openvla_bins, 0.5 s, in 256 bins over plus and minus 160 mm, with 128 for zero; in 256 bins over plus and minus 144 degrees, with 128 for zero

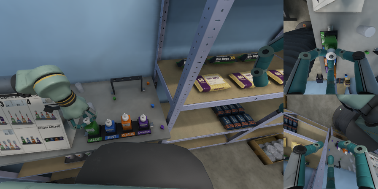R 227 -5 175, 0 65 76, -100 4 -3, 45, tips 0 -31 147, 26 15 146, -26 15 146. L -243 115 496, 6 64 77, -60 -60 54, 23, tips 0 21 145, 16 -10 144, -16 -9 144. Base. Camera 1444, 0 -65 -76

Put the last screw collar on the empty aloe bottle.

128 128 128 128 128 128 81 128 128 128 128 128 128 128 128 128 127 131 131 128 149 152 15 129 128 129 128 129 128 128 128 128 128 128 128
